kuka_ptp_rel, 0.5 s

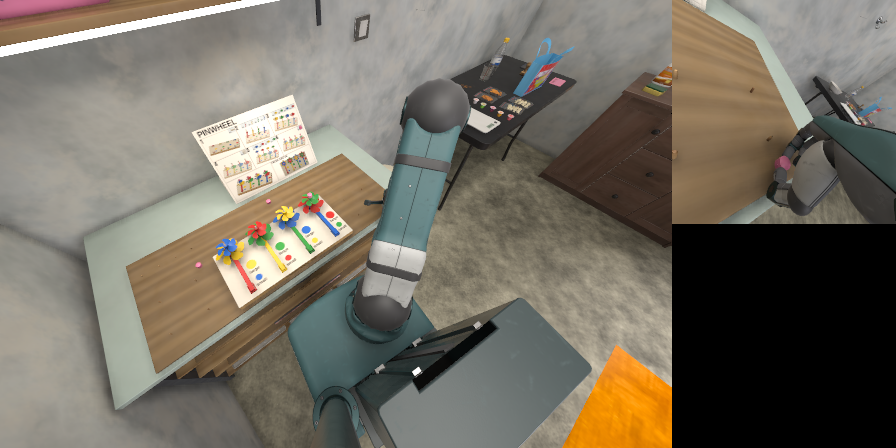R joints 46 35 131 -24 0, 392 -316 6, 0 0 -100, 70 -71 0, 7, tips 17 31 106, 18 61 107, 6 44 72. Torso joints 613. Base. Camera 1 138 752, 48 -27 -84, -49 -87 0

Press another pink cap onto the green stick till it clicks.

PTP_REL {A1 -0.01, A2 -4.03, A3 0.82, A4 3.22, A5 0.01}
GRIP(1.6)
SET_thumb({thumb_x 0.3, thumb_y 1.2, thumb_z -0.1})
SET_index({index_x -0.3, index_y -1.0, index_z -0.3})
SET_middle({middle_x 0.1, middle_y 0.1, middle_z -4.4})
